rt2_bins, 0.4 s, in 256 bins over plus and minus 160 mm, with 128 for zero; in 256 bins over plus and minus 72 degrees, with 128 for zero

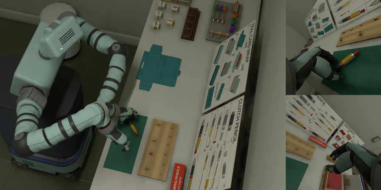R 566 -358 261, -1 0 -100, 94 -34 -1, 26, tips 12 20 105, 18 59 106, 3 58 105. L 536 -118 22, 17 -1 -99, -70 -70 -11, 39, tips 13 -10 105, 18 -62 105, 3 -62 105. Base. Camera 791 -1051 1777, -11 52 -84, 97 24 2

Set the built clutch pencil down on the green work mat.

0 128 128 128 128 128 128 172 128 128 128 128 128 128 128 128 128 124 137 163 128 128 128 151 128 124 128 128 128 128 128 128 128 128 128 128
